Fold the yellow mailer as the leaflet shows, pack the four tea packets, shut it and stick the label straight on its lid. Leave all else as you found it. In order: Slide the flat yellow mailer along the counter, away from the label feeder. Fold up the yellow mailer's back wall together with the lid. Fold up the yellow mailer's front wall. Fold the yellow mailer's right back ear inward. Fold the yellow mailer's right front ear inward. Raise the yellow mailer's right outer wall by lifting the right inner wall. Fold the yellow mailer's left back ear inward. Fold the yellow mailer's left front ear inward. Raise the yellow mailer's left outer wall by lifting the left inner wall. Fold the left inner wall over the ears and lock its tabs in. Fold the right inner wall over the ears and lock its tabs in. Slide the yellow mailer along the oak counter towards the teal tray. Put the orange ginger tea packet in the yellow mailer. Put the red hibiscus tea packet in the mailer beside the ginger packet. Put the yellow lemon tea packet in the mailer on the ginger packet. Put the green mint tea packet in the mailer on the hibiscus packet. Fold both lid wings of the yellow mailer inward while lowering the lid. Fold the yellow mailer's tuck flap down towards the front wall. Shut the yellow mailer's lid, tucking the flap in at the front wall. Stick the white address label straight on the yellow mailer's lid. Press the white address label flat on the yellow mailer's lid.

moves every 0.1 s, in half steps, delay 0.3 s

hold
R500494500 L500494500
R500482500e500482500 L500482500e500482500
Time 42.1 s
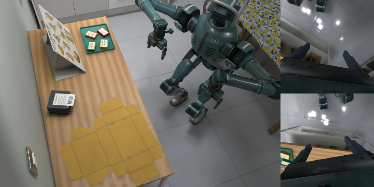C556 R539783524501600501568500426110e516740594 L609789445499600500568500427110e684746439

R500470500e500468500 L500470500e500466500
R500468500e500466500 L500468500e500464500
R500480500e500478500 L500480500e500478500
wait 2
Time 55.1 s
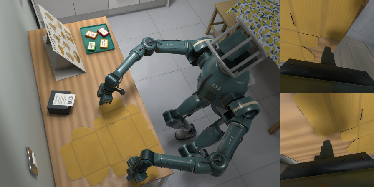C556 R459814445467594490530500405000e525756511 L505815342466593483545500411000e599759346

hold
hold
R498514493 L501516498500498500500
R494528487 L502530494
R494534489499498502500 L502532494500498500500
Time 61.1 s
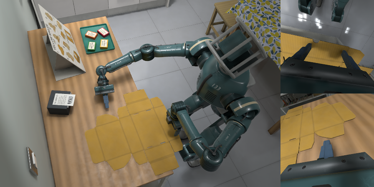C556 R471819444521553418403499474000e526779521 L563823419500600500537500407100e593757350

R518500470488498498500 L496528499
R525500456482498495500 L498518499
R529498447477498493500
R530494445475500493500
R528492449475500493500
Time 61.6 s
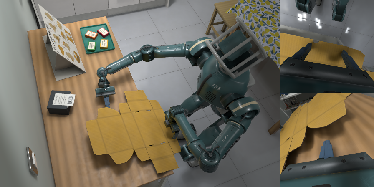C556 R473819439523547415404499474000e526780521 L562831419500600500537500407100e592762351

R522490459479500494500
R517492468482500495500 L500498500
R509494482 L502484501
L504466501497500501500
L495454496496500509500e505464498
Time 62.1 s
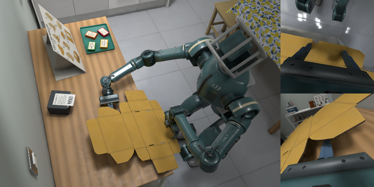C556 R480817426525527407404500474000e528788518 L562832419500600500537500407100e592763351

L483450487493500519500
L464460476487500534500
L447474465480500546500
L438478459477500553500
L438478459479500554500
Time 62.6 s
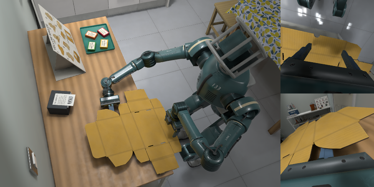C556 R481817425526524406404500474000e529789517 L560821417490599496537500407100e593756350

L443484459479500554500
L445494460479500556500
L453506467480500552500
L463518473483500545500
L480528484490502526500
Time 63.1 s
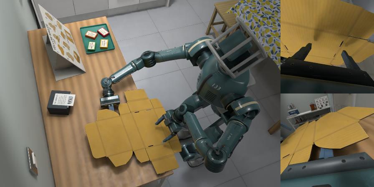C556 R481817425526524406404500474000e529789517 L544816406444579478537500407100e596753348

L493534495496502509500
L498536499
L500542500
L501542496
L504540495
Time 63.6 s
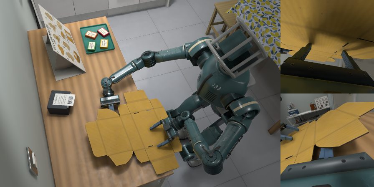C556 R481817425526525406404500474000e529789517 L537821401424557471536501407099e595761349

hold
hold
R508478501496496499500
R521456506494494498500e495486536
R538440512493488497500e498482551
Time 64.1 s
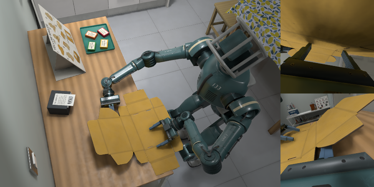C556 R481817425525524406404499474000e529789517 L537821401422554470536501407100e594763349

R556434521491482496500e499486553
R573442528491480496500e504492562
R582458531493480495500e511496566
R588480533499486497500
R588498533504492501500
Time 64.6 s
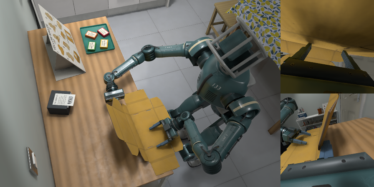C556 R492803429536517408407499464000e528786526 L537821401422554470536501407100e594763349

R579512528507498503500
R568520524509502504500
R553524518509502504500
R540526513507502503500
R523516507
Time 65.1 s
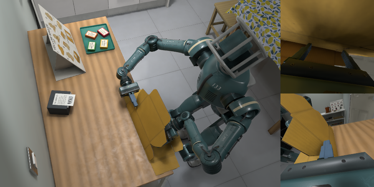C556 R514800438542520411410499457000e534785547 L537821401422554470536501407100e594763349

R504506501
R482492491497496497500
R459482484493494495500
R431478480493494495500e473498447
R408480482495496496500e469492435
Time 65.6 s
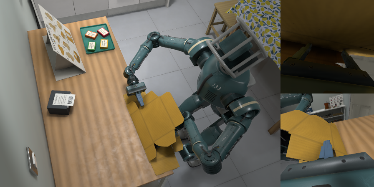C556 R521804441540523411409499459000e537785554 L537821401422554470536501407100e594763349

R399488496499500497500
R402502516504506501500 L505534498
R411510543509510505500 L506520500
R427512562514512509540 L504504500504500484500
R475500565522514521540 L497494503507500477500
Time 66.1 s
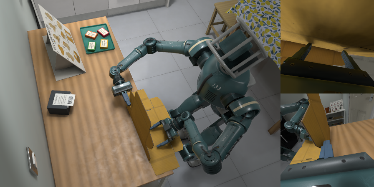C556 R500799438543519412410500456000e531784540 L537821401422554470536501407100e594763349

R527484559530512533540 L490486509510498469500
R561472553534510539540 L488488515515498461500
R575470546534508539540 L485500518518500453500
R583476536535506537540e541438571 L484504520521500450500
R588486523536506535540e534446551 L486504520521500450500
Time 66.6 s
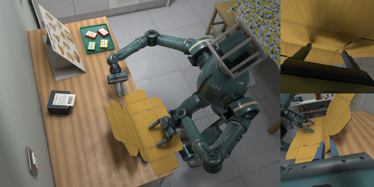C556 R493798454527543414407489465022e533777549 L536820403434570473537499407100e594758349

R588508499533506525540 L486502520521500450500
R587530475528508515540 L486502520519500450500
R584542464528508511540 L486504520519500451500
R583542461528508511534 L488504519516500457500
R583540463526508510500 L493516512513500473500
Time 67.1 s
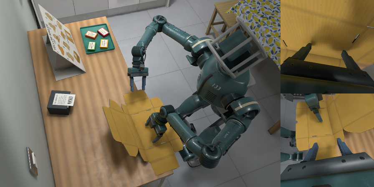C556 R514794460505571430410472465062e542762567 L532820407469594487537500407100e590754353

R583540463527508508500e453476420 L499530504
R581540462527510508500e451476398 L500534500501500498500
R580538464524510509500e457478383 L500532500
R565534471519508507500 L501536498
R543524478516506504500
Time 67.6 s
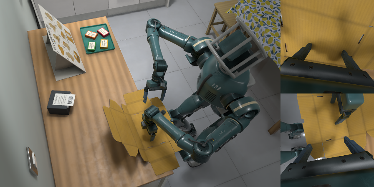C556 R540807449492588453411473464105e533757552 L530824412500600500537500407099e584758359

R521514489
R506506496
hold
hold
hold
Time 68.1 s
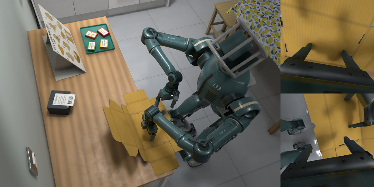C556 R553813444484593467410472465105e525753528 L530824412500600500537500407099e583758360

hold
R494502498
R493502497
hold
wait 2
R494524498
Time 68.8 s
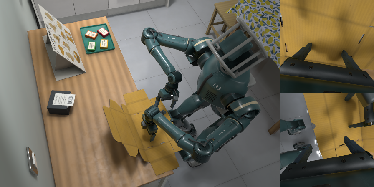C556 R553813444484593467410473465105e525754528 L530824412500600500537501407099e583758359

R493546497
R489556496502498501500
R483552494
R474530490
R468504490499500497500
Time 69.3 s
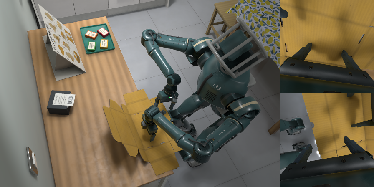C556 R552819443484593467410473465105e525757528 L530824412500600500537501407099e583758359

R471476491496500499500e502482516
R478460491494498498500e504474517 Le497508501
R470450489492498499500
R461448483490500498500
R450452479491500501500
